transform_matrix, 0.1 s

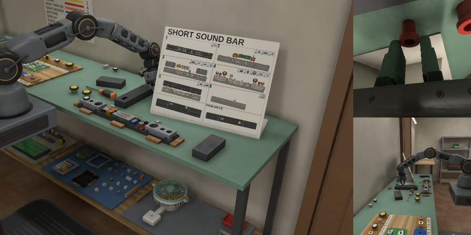R 644 -216 39, 0 -35 -94, 100 2 -1, 23. Base. Camera -519 -1153 695, 72 52 -46, 60 -80 4
matrix: -0.017 1.000 -0.001 0.644 0.937 0.015 -0.348 -0.216 -0.348 -0.007 -0.938 0.039; gripper: 0.023
base: 0.000 0.000 0.000

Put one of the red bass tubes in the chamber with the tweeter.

matrix: -0.041 0.999 0.008 0.644 0.937 0.042 -0.348 -0.212 -0.348 -0.007 -0.938 0.046; gripper: 0.000
